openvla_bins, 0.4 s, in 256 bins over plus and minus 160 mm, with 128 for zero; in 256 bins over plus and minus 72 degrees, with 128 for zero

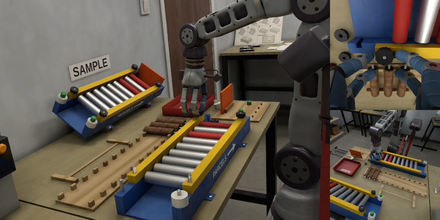R 99 0 1118, 2 94 34, -43 32 -85, 34, tips 18 -25 146, 18 25 146, -18 25 147, -18 -25 146. Camera 434, -10 -95 -30

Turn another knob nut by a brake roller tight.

128 131 119 121 61 107 66 128 129 128 128 127 128 128 127 128 128 129 128
